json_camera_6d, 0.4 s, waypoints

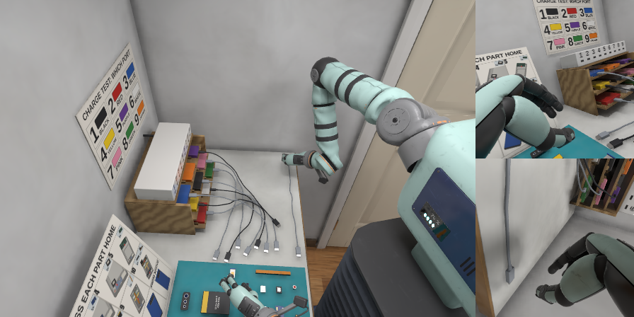R 202 -5 1155, -2 -18 98, -100 2 -2, 11, tips 12 22 105, 12 56 105, 6 36 62. L -1 305 729, -17 -1 99, 84 52 15, 26, tips 13 -20 104, 18 -58 105, 4 -58 105. Base. Camera 875, 0 -70 -71
{"right": {"position": [0.202, -0.005, 1.155], "rotation": [0.017, 0.983, 0.183, -1.000, 0.020, -0.016], "gripper": 0.011, "thumb": [0.012, 0.022, 0.105], "index": [0.012, 0.056, 0.105], "middle": [0.006, 0.036, 0.062]}, "left": {"position": [-0.001, 0.305, 0.729], "rotation": [0.513, -0.855, 0.078, 0.842, 0.518, 0.148], "gripper": 0.026, "thumb": [0.013, -0.020, 0.104], "index": [0.018, -0.058, 0.105], "middle": [0.004, -0.058, 0.105]}, "base": [0.000, 0.000, 0.000]}

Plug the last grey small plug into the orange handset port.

{"right": {"position": [0.207, 0.010, 1.187], "rotation": [-0.027, 0.985, 0.173, -0.999, -0.032, 0.024], "gripper": 0.011, "thumb": [0.012, 0.022, 0.105], "index": [0.012, 0.055, 0.105], "middle": [0.005, 0.036, 0.062]}, "left": {"position": [-0.001, 0.305, 0.730], "rotation": [0.513, -0.855, 0.078, 0.842, 0.518, 0.148], "gripper": 0.026, "thumb": [0.013, -0.020, 0.104], "index": [0.018, -0.059, 0.105], "middle": [0.004, -0.058, 0.105]}, "base": [0.000, 0.000, 0.000]}
